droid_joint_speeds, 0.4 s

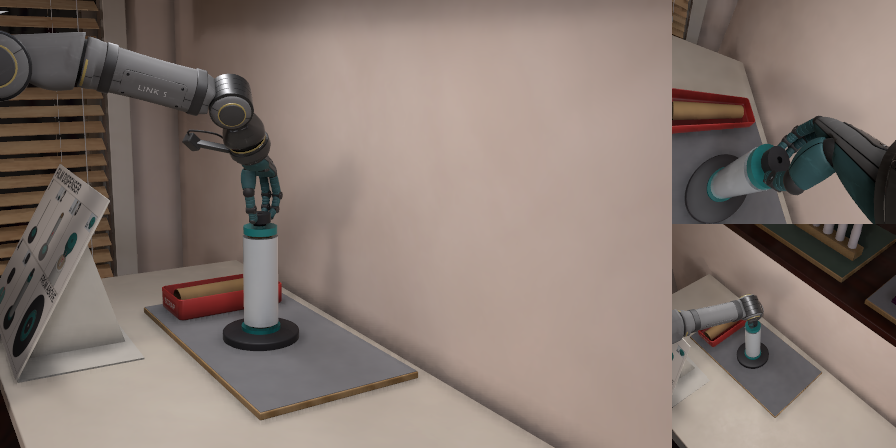R joints 10 48 0 58 32 52 -60, 655 -19 986, -1 0 -100, 82 57 -1, 28, tips 13 19 104, 17 60 105, 3 59 104. Torso joints 553. Base. Camera 148 -1105 1241, 50 84 -22, 86 -51 1

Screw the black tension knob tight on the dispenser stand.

[-1.15, -0.07, -1.25, 0.38, -0.54, -0.44, 2.40, 0.83, 0.000, 0.000, 0.000, 0.000, 0.000, 0.000, 0.000, 0.000, 0.000, 0.000, 0.000, 0.000, 0.000]
